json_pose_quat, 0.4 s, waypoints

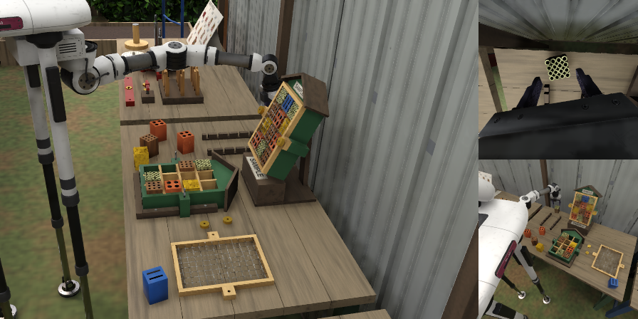R 954 -175 880, 18 -1 -98, -8 -100 0, 67. Base. Camera -198 -1605 1730, 49 71 -51, 84 -54 6
{"arm": {"position": [0.954, -0.175, 0.880], "rotation": [0.002, 0.995, -0.042, 0.091], "gripper": 0.067}, "base": [0.000, 0.000, 0.000]}

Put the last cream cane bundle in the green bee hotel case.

{"arm": {"position": [0.962, -0.175, 0.873], "rotation": [0.002, 0.995, -0.039, 0.097]}}
